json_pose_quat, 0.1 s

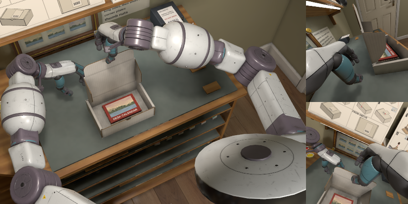R 799 56 1137, 9 20 -97, 100 0 9, 41, tips 21 27 153, 30 88 154, 5 89 154. L 853 175 924, -18 -24 -95, -24 95 -20, 46, tips 21 -25 153, 30 -91 154, 6 -91 154. Base. Camera -50 345 2261, 45 -26 -85, -46 -89 3
{"right": {"position": [0.799, 0.056, 1.137], "rotation": [0.040, -0.701, -0.705, -0.104], "gripper": 0.041, "thumb": [0.021, 0.027, 0.153], "index": [0.030, 0.088, 0.154], "middle": [0.005, 0.089, 0.154]}, "left": {"position": [0.853, 0.175, 0.924], "rotation": [0.102, 0.111, -0.982, 0.112], "gripper": 0.046, "thumb": [0.021, -0.025, 0.153], "index": [0.030, -0.091, 0.154], "middle": [0.006, -0.091, 0.154]}, "base": [0.000, 0.000, 0.000]}

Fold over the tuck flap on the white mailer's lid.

{"right": {"position": [0.799, 0.057, 1.137], "rotation": [0.041, -0.700, -0.705, -0.105], "gripper": 0.040, "thumb": [0.021, 0.028, 0.153]}, "left": {"position": [0.850, 0.154, 0.910], "rotation": [0.083, 0.072, -0.990, 0.084]}}
